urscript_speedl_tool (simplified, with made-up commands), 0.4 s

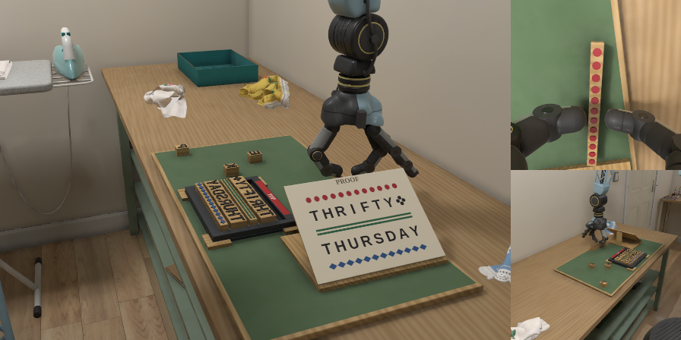R 188 427 921, 1 100 0, 99 -1 13, 17, tips 0 -22 158, 30 124 157, 0 19 160, -30 125 157. Camera 484, 0 41 91, 100 -1 0

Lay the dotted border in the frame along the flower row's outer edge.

speedl(in_tool([-0.030, 0.000, 0.052, 0.00, 0.00, 0.00]), a=5)
rq_move(227)
set_thumb([0.000, 0.000, 0.000])
set_index([0.000, 0.000, 0.000])
set_middle([0.000, 0.000, 0.000])
set_ring([0.000, 0.000, 0.000])
